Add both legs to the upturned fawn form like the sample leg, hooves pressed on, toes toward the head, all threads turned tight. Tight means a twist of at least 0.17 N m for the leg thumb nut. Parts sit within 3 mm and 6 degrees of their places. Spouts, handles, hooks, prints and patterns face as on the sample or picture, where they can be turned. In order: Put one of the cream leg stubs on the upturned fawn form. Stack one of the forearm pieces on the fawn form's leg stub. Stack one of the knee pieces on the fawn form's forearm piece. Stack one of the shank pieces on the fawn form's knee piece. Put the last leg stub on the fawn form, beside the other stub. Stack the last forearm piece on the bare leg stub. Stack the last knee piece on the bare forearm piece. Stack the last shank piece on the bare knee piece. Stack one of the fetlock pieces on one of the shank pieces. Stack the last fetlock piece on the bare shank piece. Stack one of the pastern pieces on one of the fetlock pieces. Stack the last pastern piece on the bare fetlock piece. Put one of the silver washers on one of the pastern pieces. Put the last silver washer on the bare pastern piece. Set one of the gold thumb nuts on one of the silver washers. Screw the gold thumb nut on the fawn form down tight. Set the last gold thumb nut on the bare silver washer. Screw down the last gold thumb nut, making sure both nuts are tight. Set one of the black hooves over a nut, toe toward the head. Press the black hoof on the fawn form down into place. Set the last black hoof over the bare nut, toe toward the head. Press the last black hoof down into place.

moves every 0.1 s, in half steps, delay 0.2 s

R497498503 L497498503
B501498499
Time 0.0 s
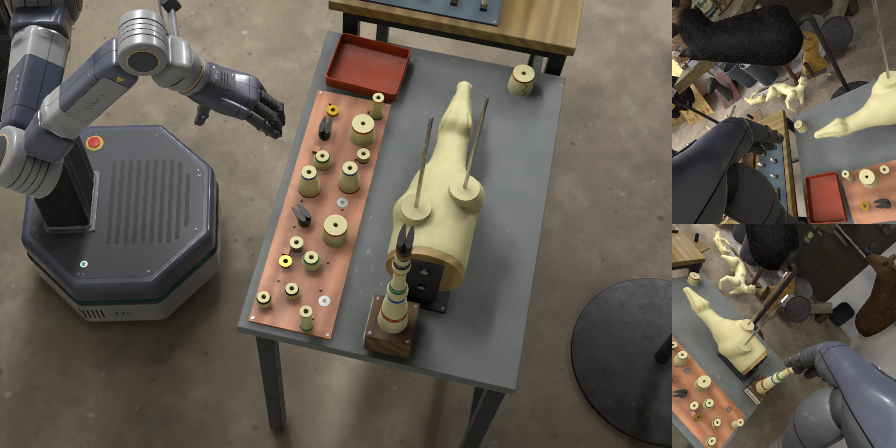C562 R466821469500600500600500504096t515488623i521606624m504606625r487607622l472604602e386822449 L498833566500600500400500496096t515512623i521394624m504394625r487393622l472396602e455804639

B503491496
B506482491
R500502494 L500500494 B510473486
B513465482
B515458479
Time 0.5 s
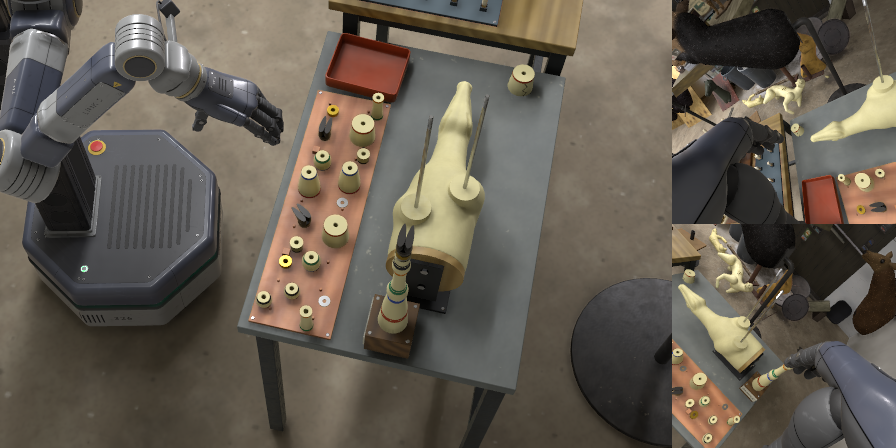C562 R466820461500600500600500501096t515488623i521606624m504606625r487607622l472604602e386822442 L500833557500600500400500498096t515512623i521394624m504394625r487393622l472396602e459804630

B516452477
B517448474
B518444472
B519443471
B520442471
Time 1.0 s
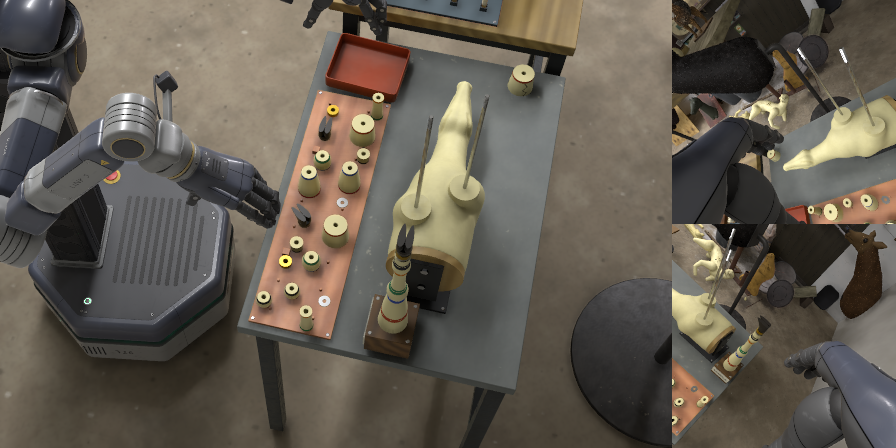C562 R465821428499600500600501493096t515488623i521606624m504606625r487607622l472604602e384822420 L507833521500600500400500507096t515512623i521394624m504394625r487393622l472396602e470804602

B520443471
B519445473
B517449475
B515454477
B514461480
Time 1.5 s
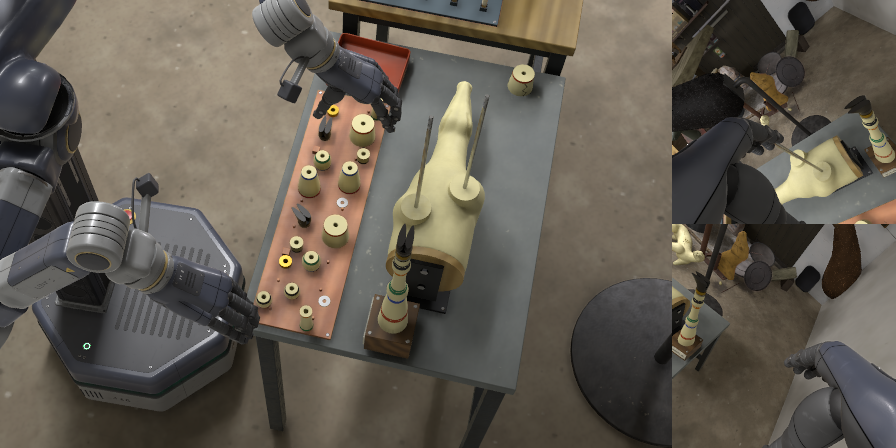C562 R459821382500600501598501482096t515488623i521606624m504606625r487607622l472604602e376822381 L512833470500600501402500518096t515512623i521394624m504394625r487393622l472396602e486804551

B512468484
B509475488
B505484492
B502493496
hold
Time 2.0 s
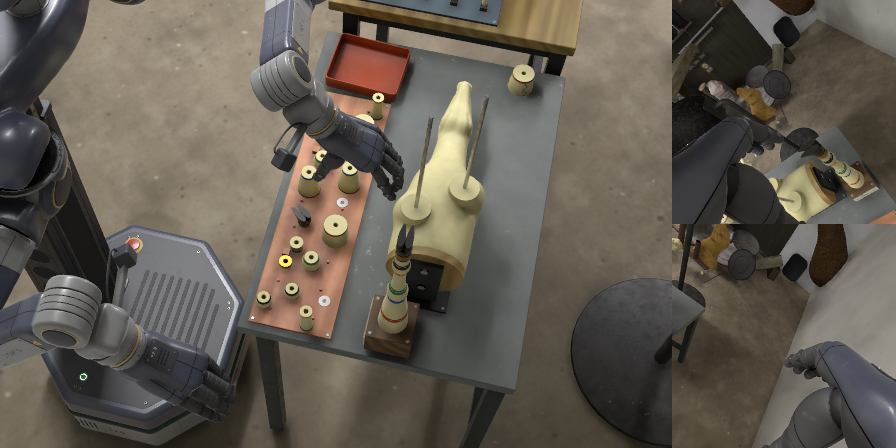C562 R454821361500600501597501476096t515488623i521606624m504606625r487607622l472604602e371822365 L511833445500600501403500524096t515512623i521394624m504394625r487393622l472396602e490804529

hold
hold
hold
hold
hold
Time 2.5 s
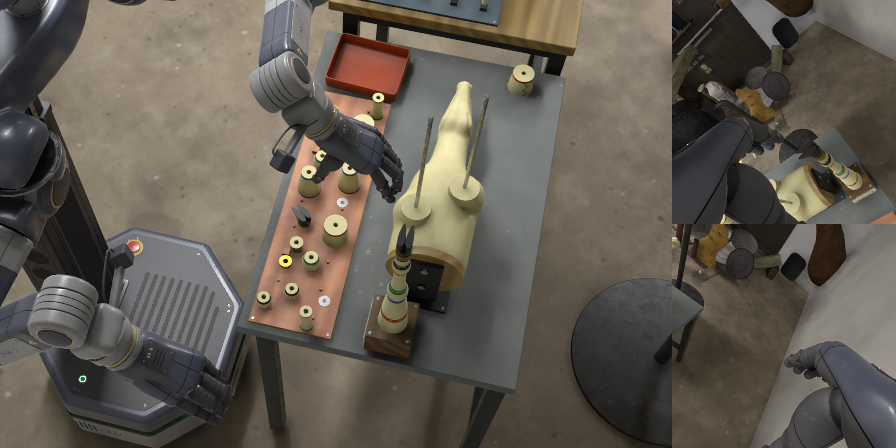C562 R453821362500600500597500476096t515488623i521606624m504606625r487607622l472604602e371822365 L511833446500600500403500524096t515512623i521394624m504394625r487393622l472396602e490804528

hold
hold
hold
hold
Li499500500m500504500
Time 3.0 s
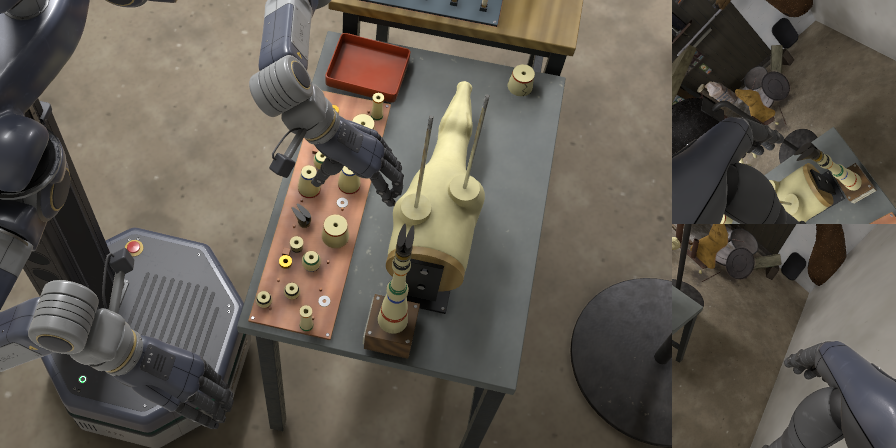C562 R453821361500600500597500476096t515488623i521606624m504606625r487607622l472604602e371822365 L511833445500600500403500524096t515512623i521394624m504394625r487393622l472396602e490804528

Li498500500m500524497r500516501l500505502
Li496500500m501551480r500544493l502529507
Li495500500m502555456r502562465l506558491
Lm502535456r503548448l507559463
Lm501512473r502520457l505533455
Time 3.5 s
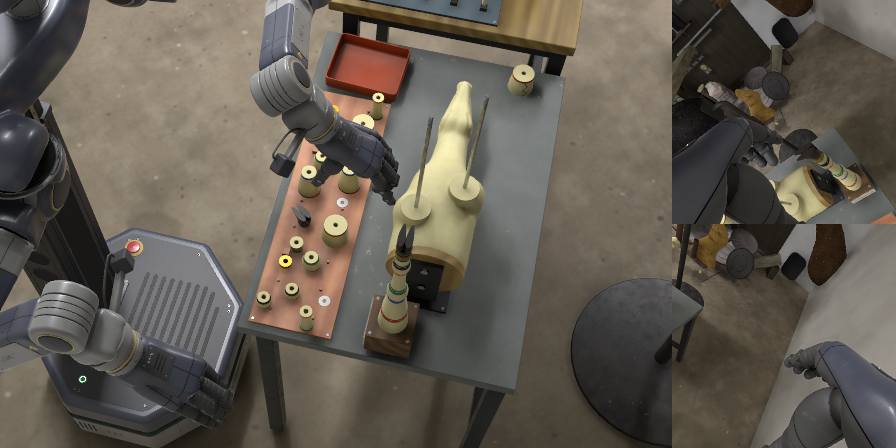C562 R453821361500600500597500476096t515488623i521606624m504606625r487607622l472604602e371822365 L511833445500600500403500524083t515512623i518395624m505433615r487425619l473414608e490804527

Lm501503492r501504480l501507468
Lm500501495l500499489
L497500503t500498501i500502501r500501495l500500495
R496508511505504497500 L496516511498498499500t500490501i500511501
R494522523510512495500 L495540526494496500500t500488501i500512501
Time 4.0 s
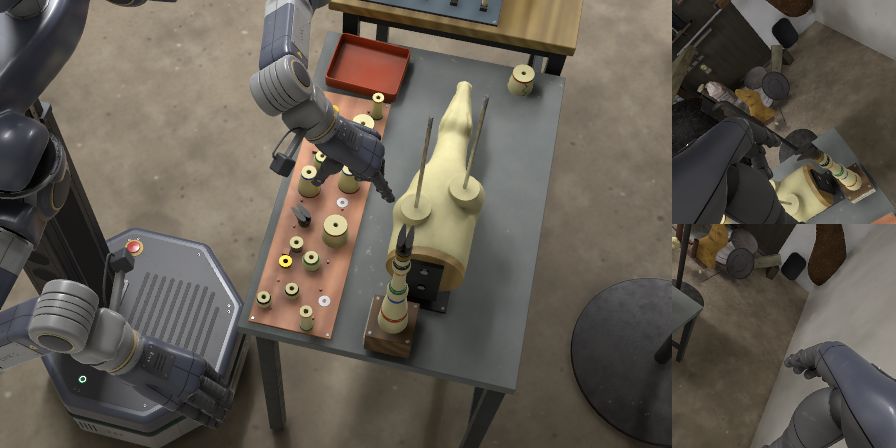C562 R453821361500600500597500476096t515488623i521606624m504606625r487607622l472604602e371822365 L511833445500600500403500524070t515512623i515397625m506456575r490460569l479461562e490804528

R492536535516518491500 L495566540489494501500t500487501i500511500
R491546545519522487500 L495586553487492502500i500503500
R489550551523526487500 L492594556485490501500i500503500e499564571
R489552551523526487500 L492596554485490501500t500498498e492560573
R490554549523526487500 L492596554487490502500t500498501i500511500m500500499l501500499
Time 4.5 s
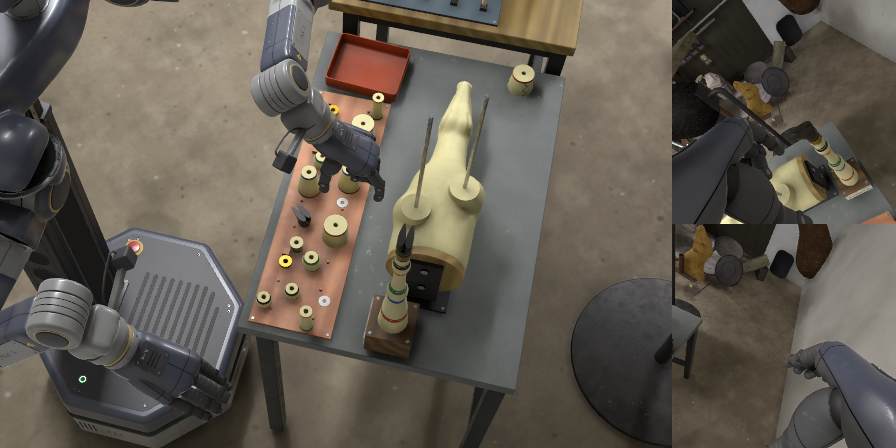C562 R452832371510598516591497459096t515488623i521606624m504606625r487607622l472604602e366835369 L510852455500600490402501518048t515496625i515410626m506456574r490460566l478461560e491818542

R490554549523526487500e495588547 L492596554487490502500t500500499i499500500m501500500
R490550547523524489500e507596553 L492596554485490499500t500492500i500506500m500500499
R489546545520522490500e517594561 L492596556485490499500t500500499i500495500m500500501
R491538539516520491500e516578560 L492596556485490501500
R494530532513516492500e516562554 L492596554485490501500
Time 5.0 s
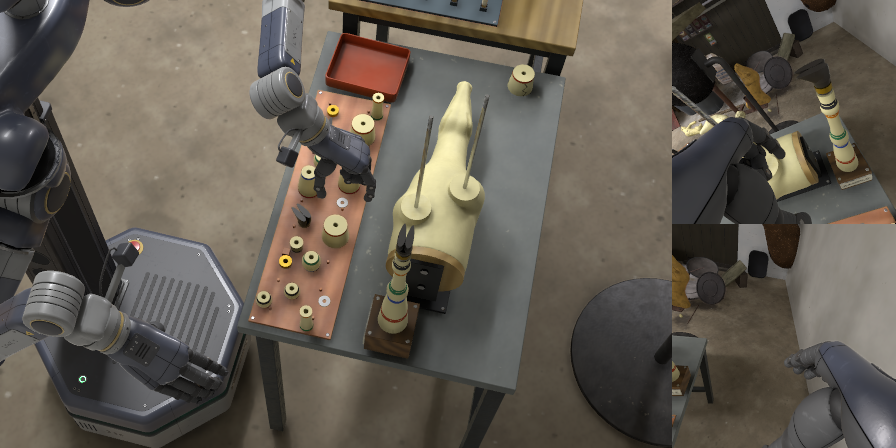C562 R450846384527591532578498438096t515488623i521606624m504606625r487607622l472604602e365860383 L508879469501597477400503508040t515491625i515416626m506456574r490460566l479461559e484837562

R495520521510510495500e518544540 L492594554487490502500
R496512511505504497500e519530525 L492596554487490500500
R496506505502502501500e513514513 L492596554485490499500
Re505504504 L491596552485492501500
R497498501500500500500 L490596554487492502500
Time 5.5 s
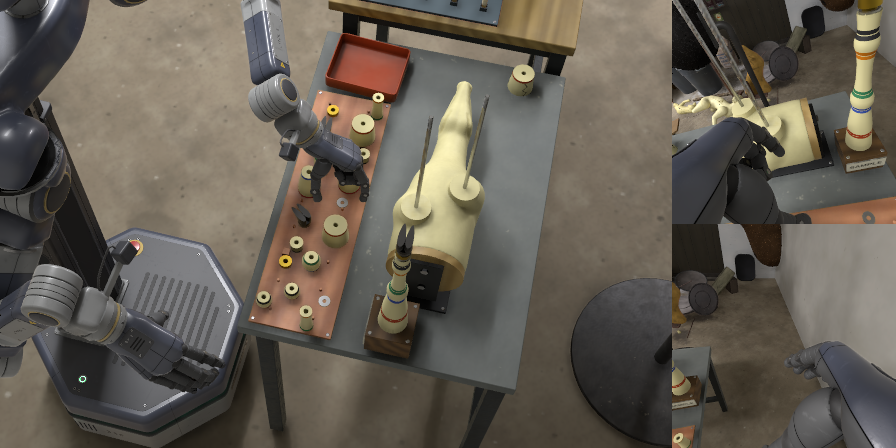C562 R450851389534587536572500431096t515488623i521606624m504606625r487607622l472604602e369871394 L506906483503593463400502498046t515495624i515412626m506456575r490460566l479461559e465854580

L492596554487490500500e424538531
L492590548487490500500e430536521
L492584542487492500500e435534510
L495574528491494501500
L498560512496496501500
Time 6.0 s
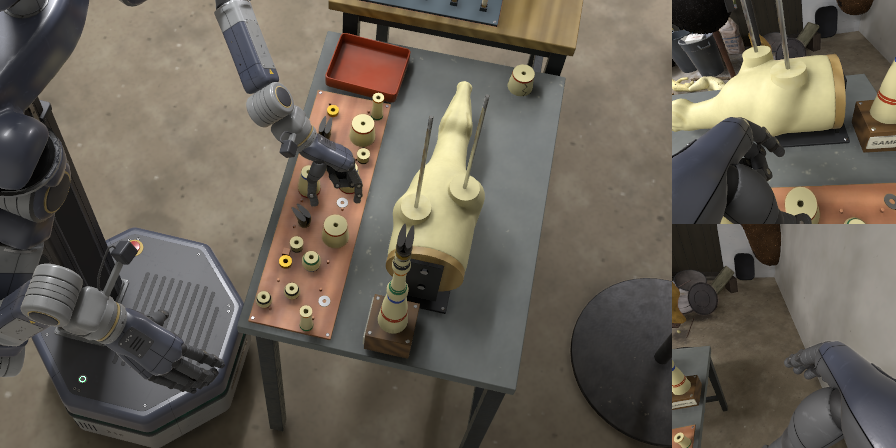C562 R449851389534587536572500431096t515488623i521606624m504606625r487607622l472604602e369871393 L505929495505588453400501490046t515495624i515412626m506456575r490460566l479461559e448862586

L499542502
L499526497
L499510497
hold
hold
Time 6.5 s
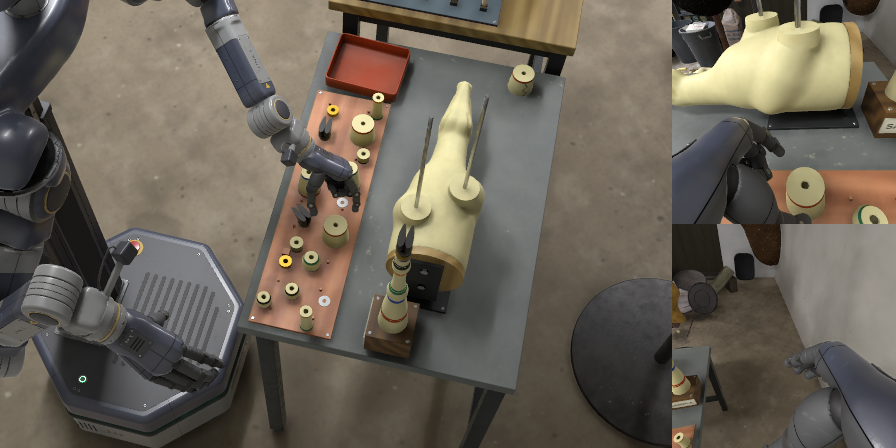C562 R449851389534587536572500431096t515488623i521606624m504606625r487607622l472604602e369871393 L504942497506587450401500488046t515495624i515412626m506456575r490460566l479461559e439870583

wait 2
R497500503
hold
L499498502
R497498501
hold
Lt500497500i500501500
L499510496t500495500i500503500
L500522487
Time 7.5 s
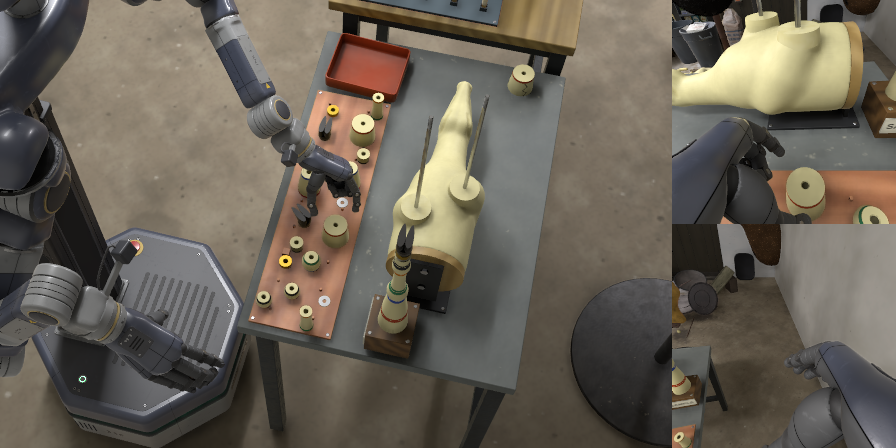C562 R449851389534587536572500431096t515488623i521606624m504606625r487607622l472604602e369871393 L505942497506587451401500488046t515495624i515412626m506456575r490460566l479461559e439870583

L499530483t500495500i500503500
L499532483t500496500i500503500
L500524487t500496500i500503500
L500516494t500497500i500504500
L501508498t500497500
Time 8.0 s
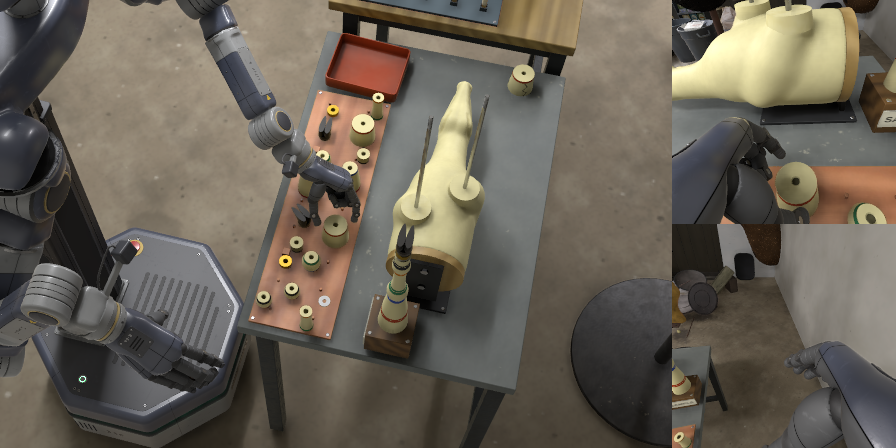C562 R449851389534587536572500431096t515488623i521606624m504606625r487607622l472604602e369871393 L505949493506587451401500488037t515488624i515416626m506456575r490460566l479461559e438875577

Lt500497500i500504500
Lt500497500i500505500
Lt500496500i500505500
Lt500496500i500506500
Lt500500499i500502499
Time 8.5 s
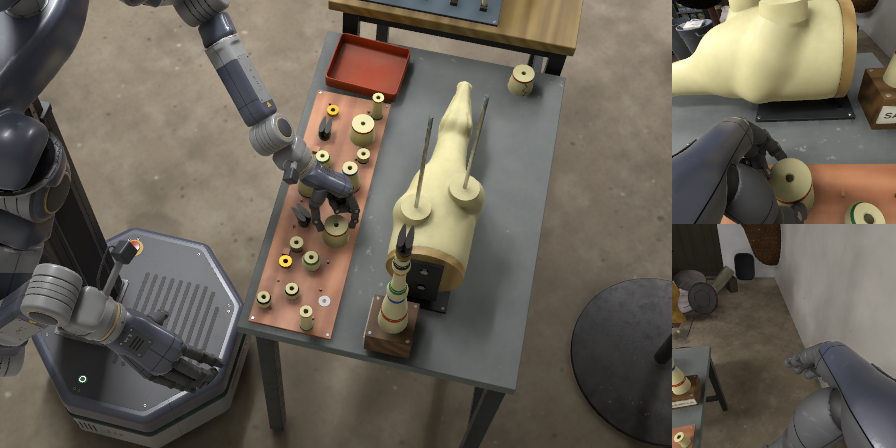C562 R449851389534587536572500431096t515488623i521606624m504606625r487607622l472604602e369871393 L505950493506587451401500488030t515484624i515421626m506456575r490460566l479461559e438875576

Lt500495499i500507498m500500498r500499499
Lt501489499i501512498m500500497r500500497l500500498
Lt501485498i501514498m500500497
Lm500500497r500500497l501500497
L497496501t501485497i502515497m500500497r500500497
L497478501m500500497l501499497e513486513
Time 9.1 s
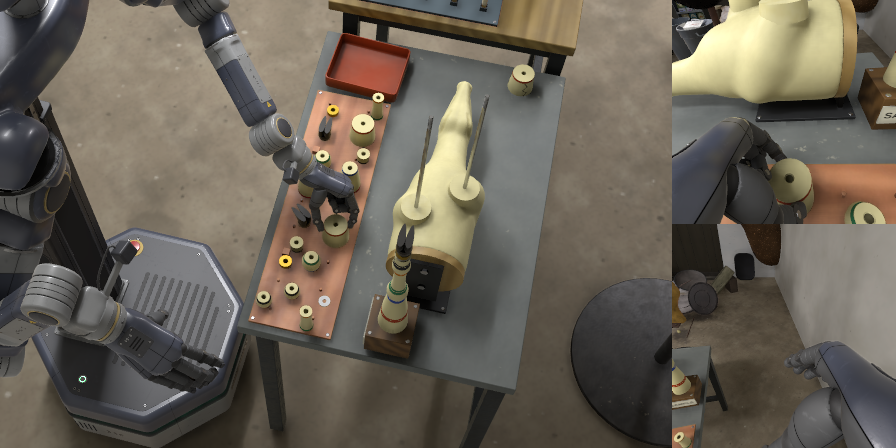C562 R449851389534587536572500431096t515488623i521606624m504606625r487607622l472604602e369871393 L505950493506587451401500488027t515483624i515425625m506456572r490460563l479461558e438875576

L499452502m500500497r500500497
L508424503t501485498m500500497l500500498
L515404505497502501500m500500497r500499497l500500498e546450539
L525396506499504502500e559436539
L537396510500506500500m500500497l500499498e563428532
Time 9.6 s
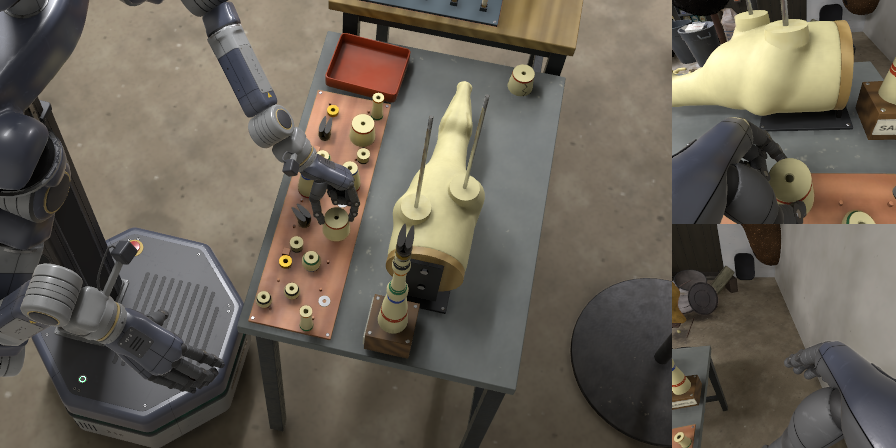C562 R449851389534587536572500431096t515488623i521606624m504606625r487607622l472604602e369871394 L506938493506587450401500488027t515482624i515426625m506456567r490460559l479460554e444867583

L543398510500506500500e562420527
L545400511500506500500m500499498r500499499e559414524
L545400511500506500500e556406521
L544400513500506500500m500499499l500499499e549400517
L545398511498506499500r499499499e540396512
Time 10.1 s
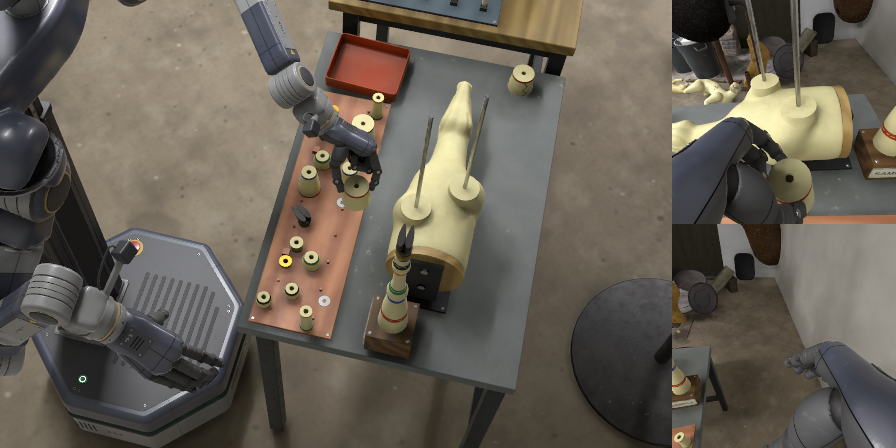C562 R449851389534587536572500431096t515488623i521606624m504606625r487607622l472604602e369871394 L517910496503587450400500493027t515482624i515426625m506456563r490459557l479459552e461845591

L547400512498506499500e534392505
L544400513500506500500e528388499
L544400513500506500500e520388496
L545400511500506500500e509390492
L545400511500506500500e504408487
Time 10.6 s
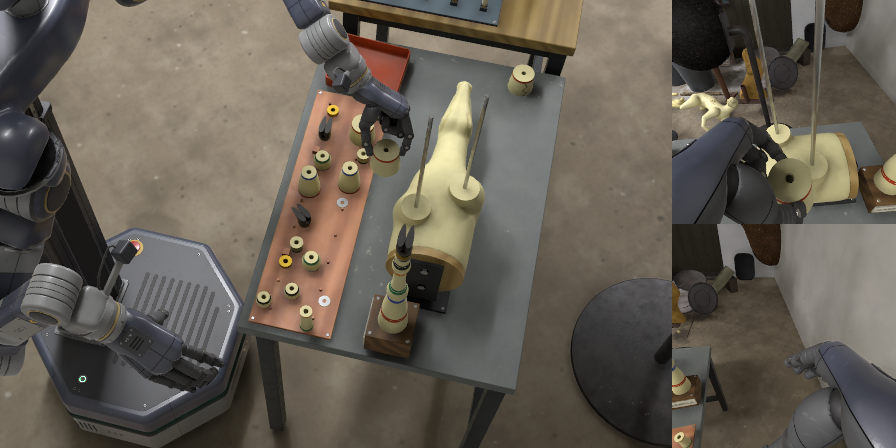C562 R449851389534587536572500431096t515488623i521606624m504606625r487607622l472604602e369871394 L530882499500587450400500499027t515482624i515426625m506455563r490458556l478458551e469815592

L547398512498506499500e499442491
L547398512498506499500e499480497
L544402515500506500500
L542402512499506502500e509508492
L543400510500506500500e518510483
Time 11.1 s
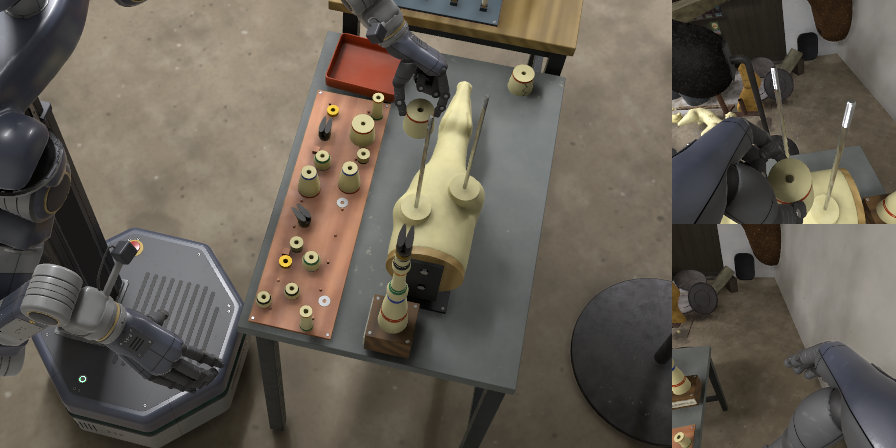C562 R449851389534587536572500431096t515488623i521606624m504606625r487607622l472604602e369871394 L543854502498587450400500505027t515482624i515426625m506455563r490458556l478458551e469801590

L545404509500506500500e524504474
L552416496500506500500e535506459
L558434479500506500500
L553462467500506500500
L544484464501504498500
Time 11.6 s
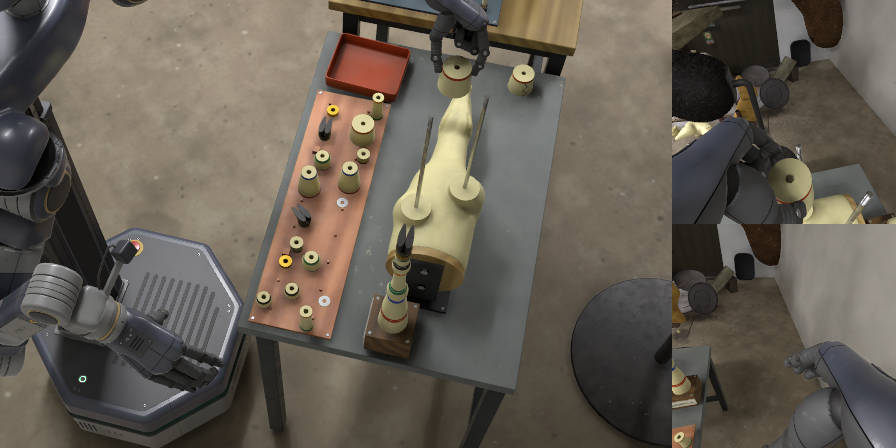C562 R449851390534587536572500431096t515488623i521606624m504606625r487607622l472604602e369871394 L557829503494587450401500511027t515482624i515426625m506455563r490458556l478458551e477802581

L530496472499502497500
L517498482
R495498503 L506500494
hold
hold
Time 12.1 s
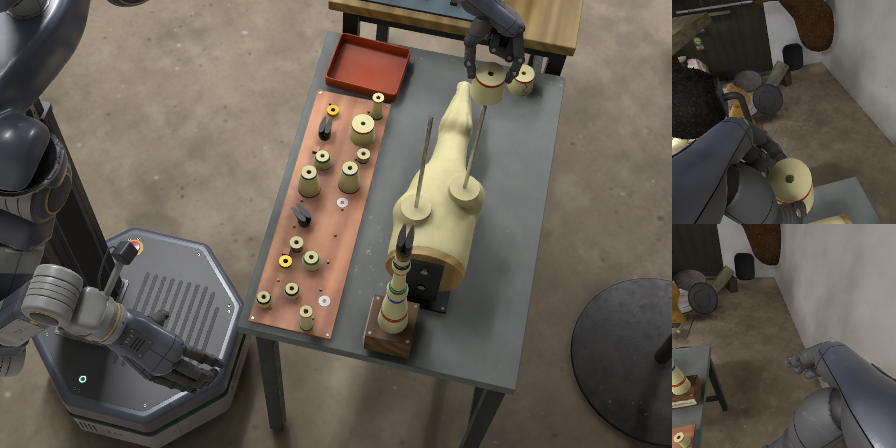C562 R449851389534587536572500431096t515488623i521606624m504606625r487607622l472604602e369871394 L567826495493587450401500514027t515482624i515426625m506455563r490458556l478458551e483802571

hold
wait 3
L496498501
hold
hold
hold
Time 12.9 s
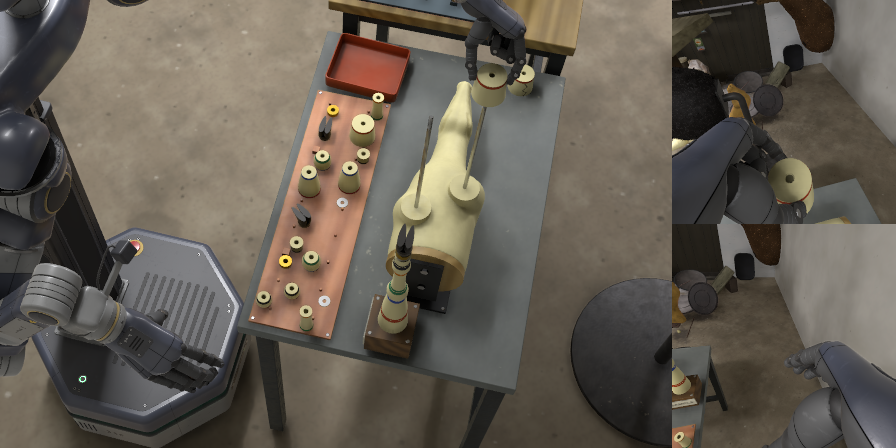C562 R449851389534587536572500431096t515488623i521606624m504606625r487607622l472604602e369871394 L567826495494587450401500514027t515482624i515426625m506455563r490458556l478458551e483802571

L497502501499500502500
L497506501
L497508501499500502500
L497510501
L497510501
L497508501498500499500
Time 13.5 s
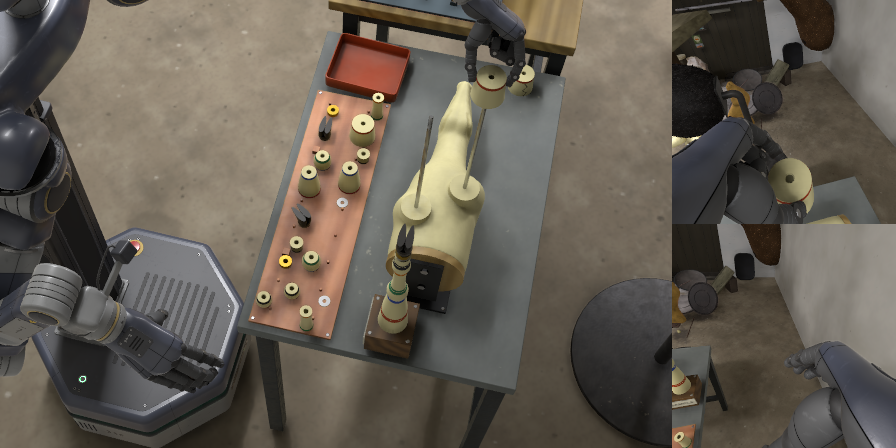C562 R449851389534587536572500431096t515488623i521606624m504606625r487607622l472604602e369871394 L567828495492586450401499514027t515482624i515426625m506455563r490458556l478458551e483804571

hold
hold
L496498501
hold
L497500501
L497516501e503504499
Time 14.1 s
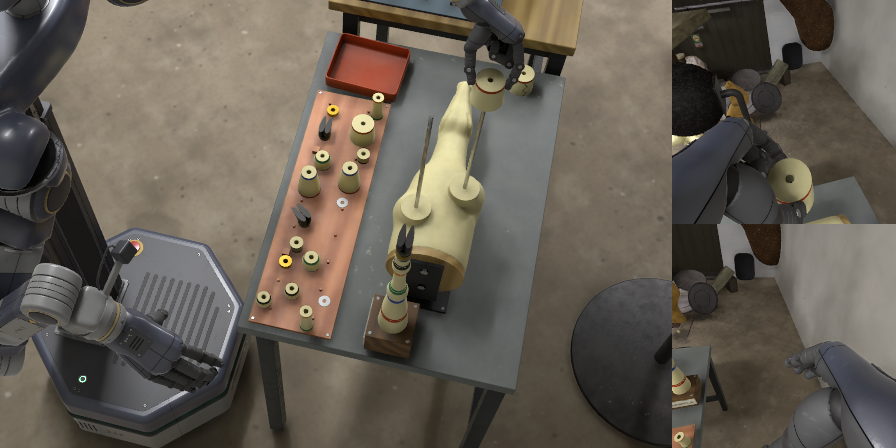C562 R449851389534587536572500431096t515488623i521606624m504606625r487607622l472604602e369871394 L566830495492586449401499514027t515482624i515426625m506455563r490458556l478458551e483805572

L497538501e501514503
L497564501e500528506
L499584502500500500500
L497594501
L497594501
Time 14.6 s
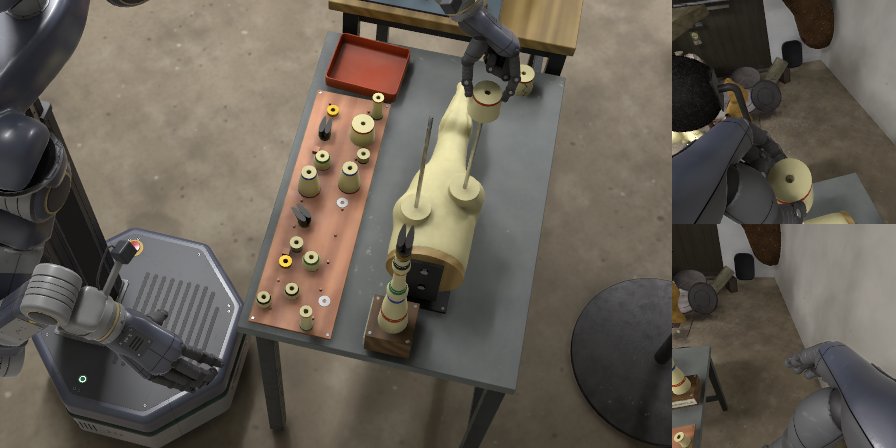C562 R449851389534587536572500431096t515488623i521606624m504606625r487607622l472604602e369871393 L567843495492586450401499514027t515482624i515425625m506455563r490458556l478458551e483811573

L497594501e498548499
L496594501e496544499
L497594501e498546493
L497594501
L497594501
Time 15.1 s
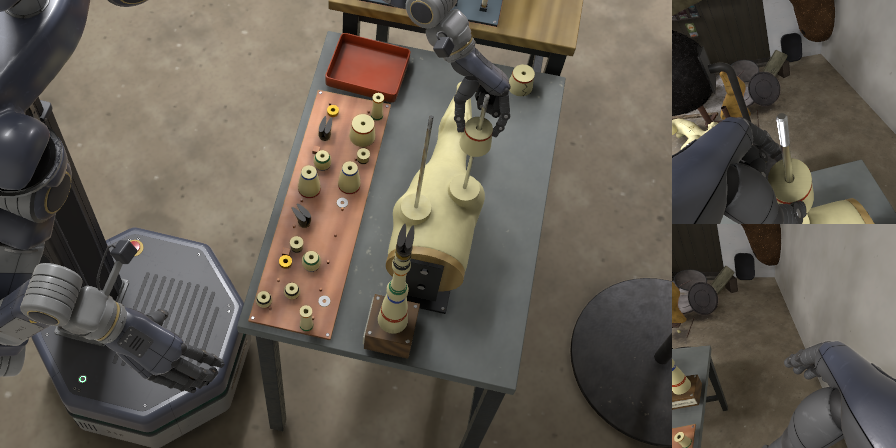C562 R449851389534587536572500431096t515488623i521606624m504606625r487607622l472604602e369871394 L567870495492586449401499514027t515482624i515425625m506455563r490458556l478458551e482824573

L497592501
L497586501e496546480
L497578501e496538480
L497566501
L497550501
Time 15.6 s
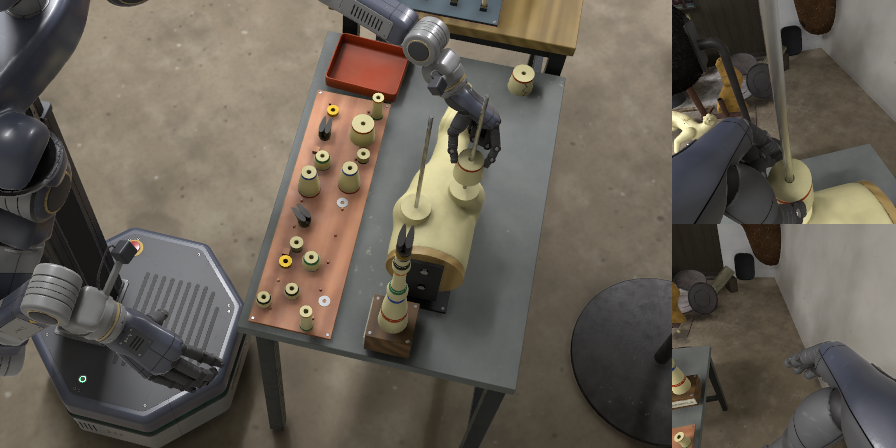C562 R449851389534587536572500431096t515488623i521606624m504606625r487607622l472604602e369871394 L566894495492586449401499514027t515482624i515425625m506455563r490458556l478458551e481838569

L497532501
L497518501
L497508501
hold
hold
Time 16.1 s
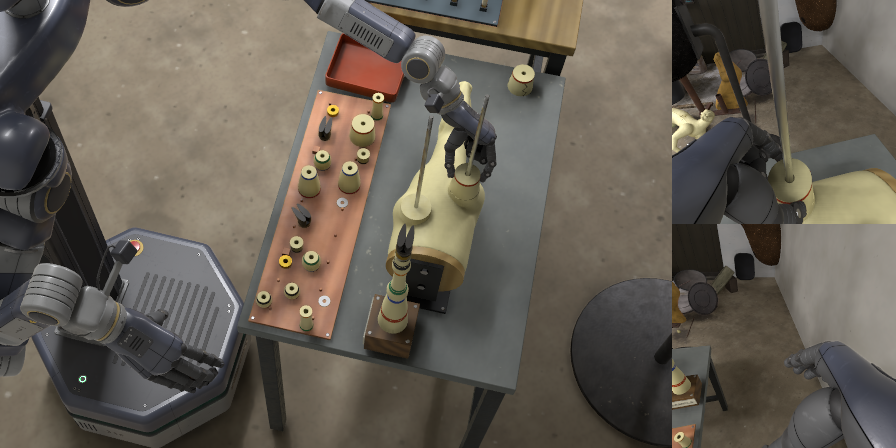C562 R449851389534587536572500431096t515488623i521606624m504606625r487607622l472604602e368871394 L566903495492586449401499514027t515482624i515425625m506455563r490458556l478458551e480843566

Lt501491499i501509499r500499500
L497498503t500498500i500501500r500499500
L498498506t500501500i500499500r500501500
L499498508t500503500i500498500r500501500
L500496525t500504500i500497500
L495494545t500506500i500494500m500501502r500500501l500501501
L467496559500502500500t500506500i500494500m500501506r500502503e472504552
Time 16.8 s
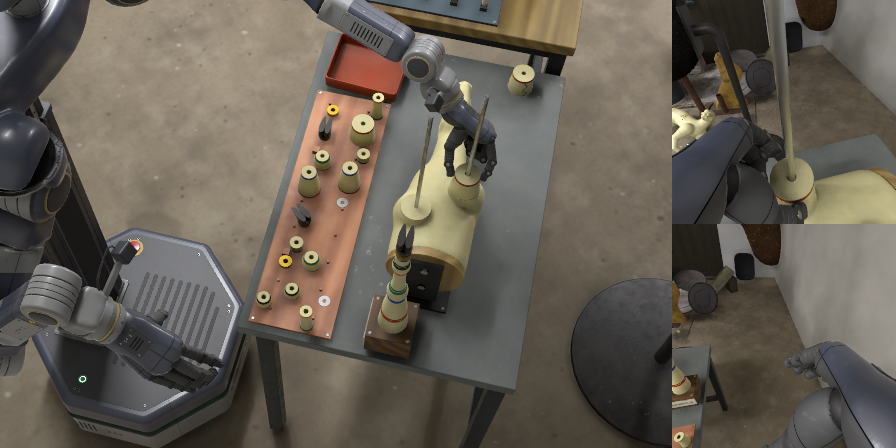C562 R449851389534587536572500431096t515488623i521606624m504606625r487607622l472604602e369871394 L567903497492586450401499514032t515485625i516422626m506455563r490458556l478458551e479843568

L438502566500506500500m500502507r500501506l501502505e452506574
L415506558500508500500t500502500m500501507l501501504e438510578
L402510545500508500500m500500506r500500503e431512572
L401516538500508500500r500500502l500500504e426516564
L403524537500508500500r500500502e425520553
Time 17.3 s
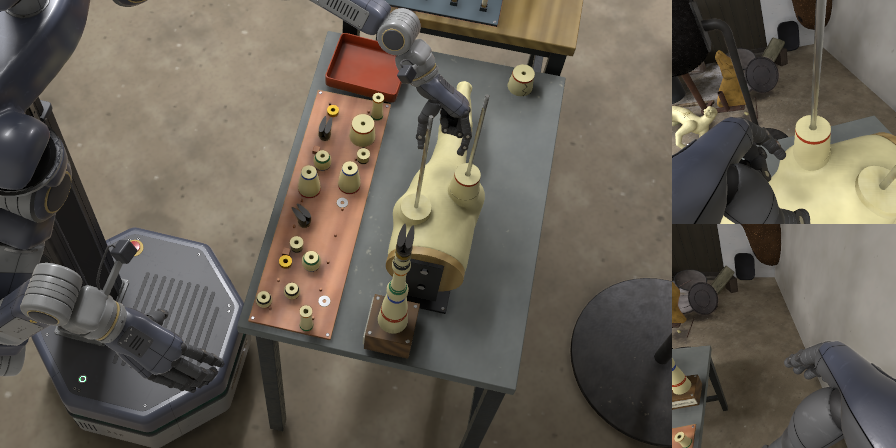C562 R449851390534587536572500431096t515488623i521606624m504606625r487607622l472604602e369871394 L550904513490586450402500518039t515491625i515417625m506457572r490460562l479460556e465845586

L408536536500508500500r500500502l501501503e423524541
L414548536500508500500r500500502l500500501
L424562538502510501500r500500502l500500501
L433574535502510501500
L444576528500508500500
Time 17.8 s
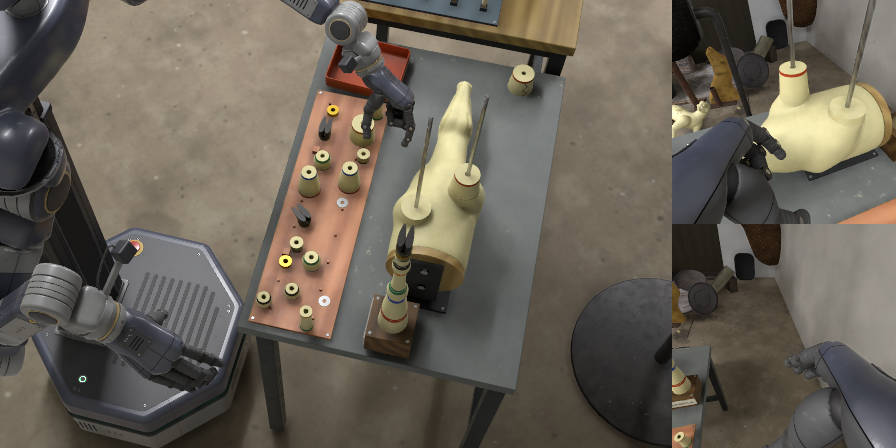C562 R449851390534587536572500431096t515488623i521606624m504606625r487607622l472604602e369871394 L526916523487587451403500525039t515491625i515417625m506457574r490460565l478461559e443853596

L452572522500508500500e456538485
L466562512e474528485
L478552503
L488536498502502501500
L495520496
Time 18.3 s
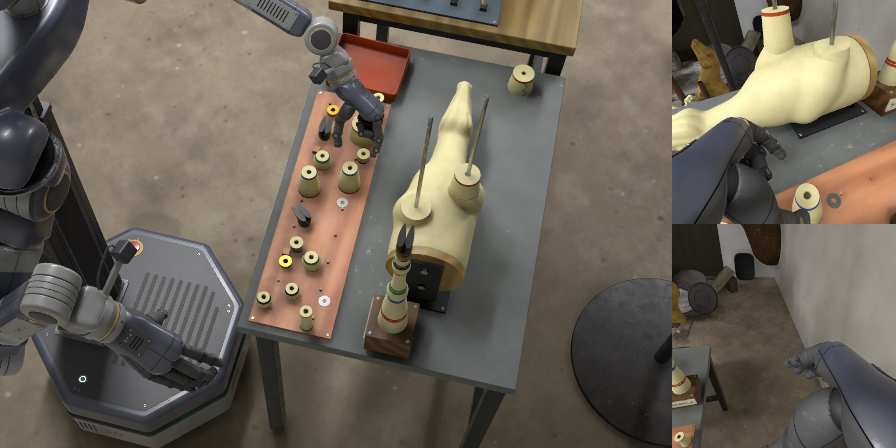C562 R449851390534587536572500431096t515488623i521606624m504606625r487607622l472604602e369871394 L515933527485587452405500530039t515491625i515417625m506457574r490460566l478461560e433862593

L499508497
L498502499
hold
hold
L497512495t500496500i500504500
L496528488498500499500i500505500
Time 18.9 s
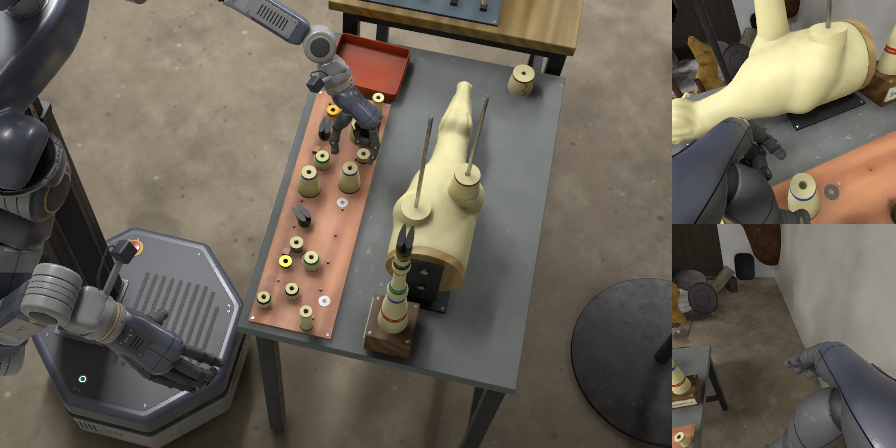C562 R449851390534587536572500431096t515488623i521606624m504606625r487607622l472604602e369871394 L514937527484587453405500531039t515491625i515417625m506457574r490460566l478461560e432865591

L494534485t500496500
L494532487500500500500t500496500i500505500
L495524490i499505500
L498516493t500496500i500505500
Lt500496500i500505500
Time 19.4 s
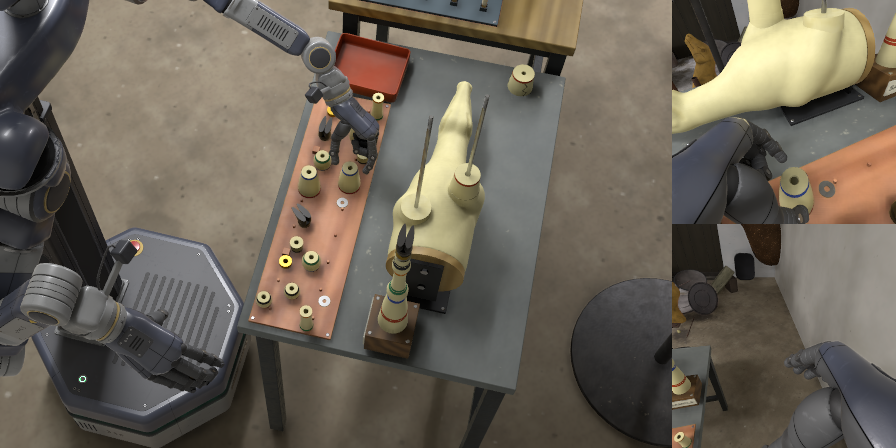C562 R449851389534587536572500431096t515488623i521606624m504606625r487607622l472604602e369871394 L513944524484586452405500531032t515487625i516422626m506456574r490460566l478461560e432870586

L498500499t500496500i500506500
Lt500496500i500505500
Lt500495500i500505500
Lt500495500i500506500
Lt500499500i500502500
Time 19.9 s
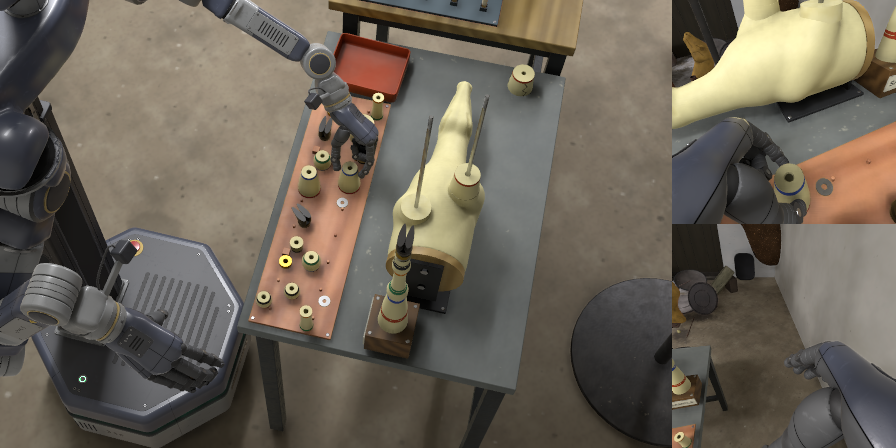C562 R449851389534587536572500431096t515488623i521606624m504606625r487607622l472604602e369871394 L513946523484587452405500531022t516481625i515430626m506457574r490460566l478461560e432871585

Lt500494499i501507498m500500499r500500499l501500499
Lt500488497i501512496m500500497r500500497l501500497
Lt501485497i502514496
Lm500500497r500500497
Lt501484497i502514497m500500497r500500497l501500497
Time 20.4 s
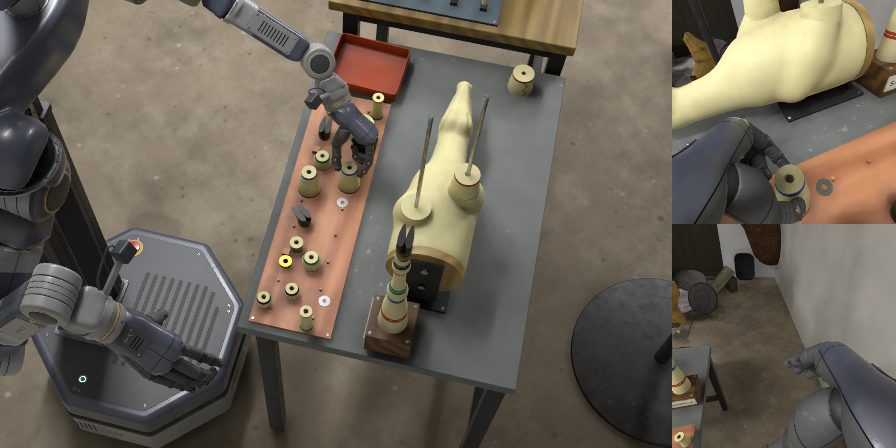C562 R449851389534587536572500431096t515488623i521606624m504606625r487607622l472604602e369871394 L513946523484587452405500531020t516479625i515433625m506456573r490460565l479461559e432871585

Lm500500497
L497494501m500500497r500500497
L497474501i502514496m500500497r500499497l500500498e506482519
L500448500
L505420497m500500497r500499498l500499498
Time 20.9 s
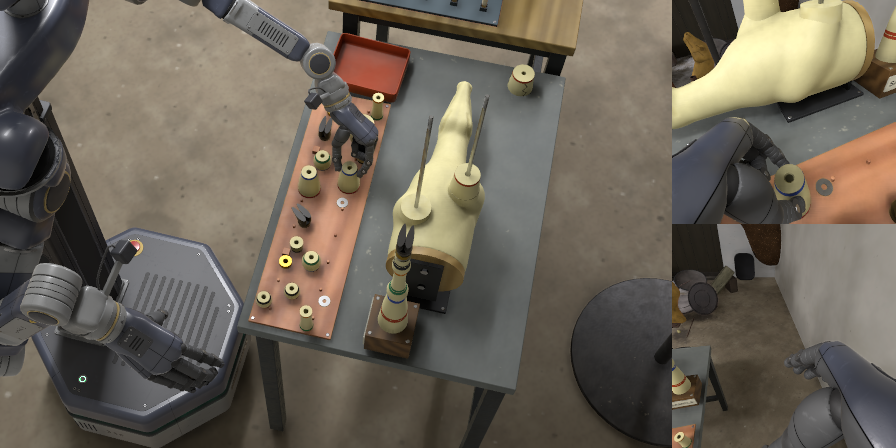C562 R449851389534587536572500431096t515488623i521606624m504606625r487607622l472604602e369871394 L513945523484586452405500531019t516478625i515433626m507456567r490460560l479461554e432869587

L513400494500498500500
L521394488m500499498r500499498e533440541
L529396482500496500500m500499498l500499499e543442529
L534398480e544446519
L534398480497496501500r499499499e544448513
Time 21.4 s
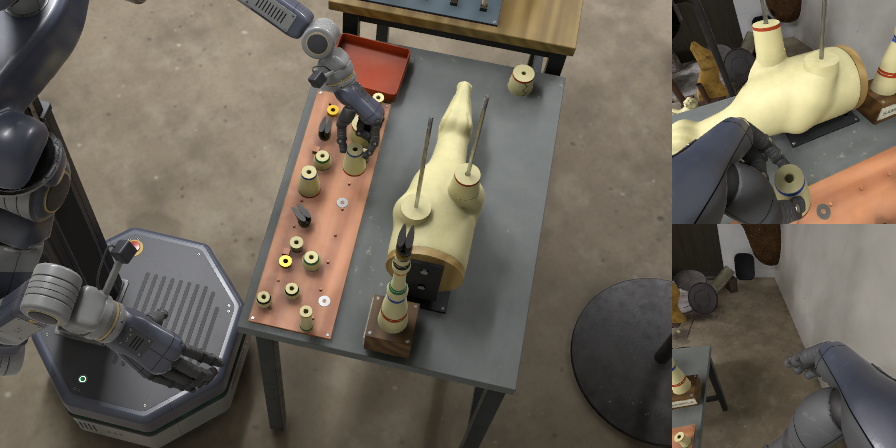C562 R449851390534587536572500431096t515488623i521606624m504606625r487607622l472604602e369871394 L517921521485587453405500530019t516478625i516433626m507456564r490459557l479460552e439855597

L536398481497496501500e544452508
L536398481500496500500e545450505
L534398480500496500500e546448501
L534398480498496499500e543448498
L534398480498496499500e542448493
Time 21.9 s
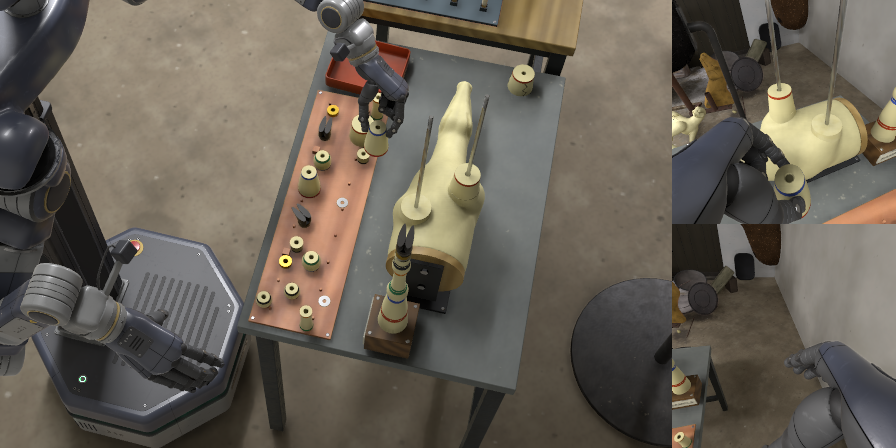C562 R449851390534587536572500431096t515488623i521606624m504606625r487607622l472604602e369871394 L527893516487587452404500526019t516478625i516433626m507455563r490458556l478459551e451840600

L536398481500496500500e544444489
L536398481500496500500e543446485
L536398481500496500500e539444484
L536398481500494500500e539442479
L534398480e538442475
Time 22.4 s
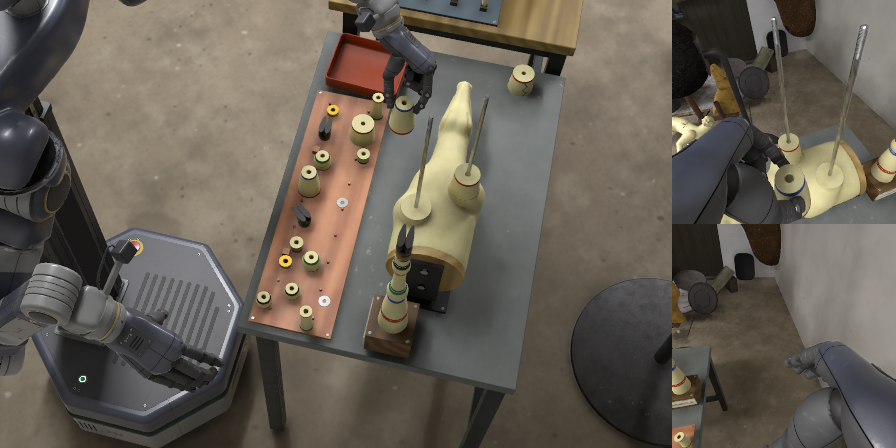C562 R449851390534587536572500431096t515488623i521606624m504606625r487607622l472604602e369871394 L538865510488587451403499523019t516478625i516433626m507455563r490458556l478459551e463825596

L534398482498496499500e535448472
L536398481498496499500e535446465
L536400481501496498500e534442461
L539406477501496498500e534448455
L549422472500496500500e541460442
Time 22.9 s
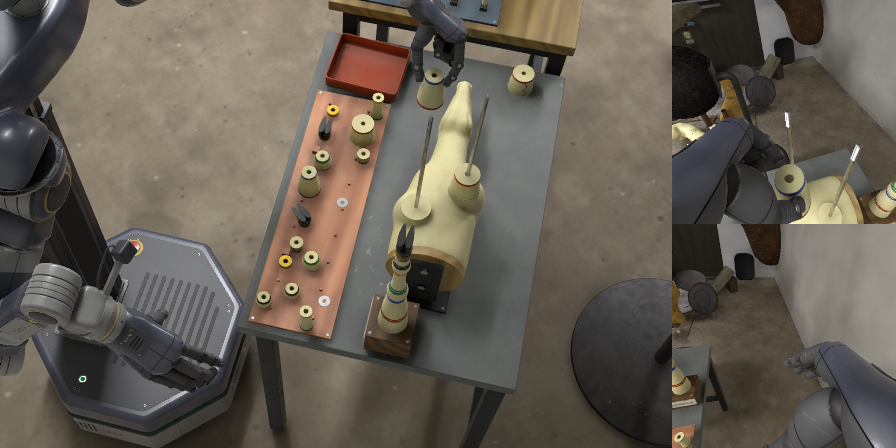C562 R449851390534587536572500431096t515488623i521606624m504606625r487607622l472604602e369871394 L548838505490586450402499519019t516478625i516433626m507455563r490458556l478459551e473809588

L559442469500496500500e541468434
L556470471500496500500
L547490474
L531498483501498498500
L517500493
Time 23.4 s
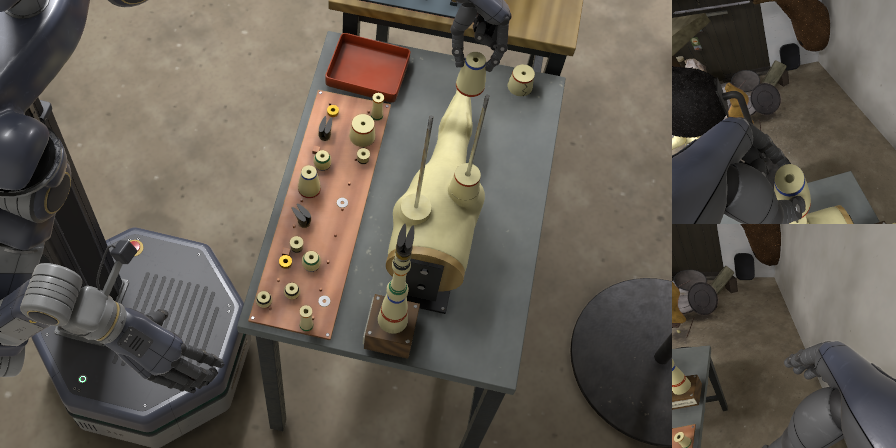C562 R449851389534587536572500431096t515488623i521606624m504606625r487607622l472604602e369871394 L563822497491586450401499515019t516478625i516433626m507455563r490458556l478459551e482802572

L507500498
L499500502498498499500
hold
hold
hold
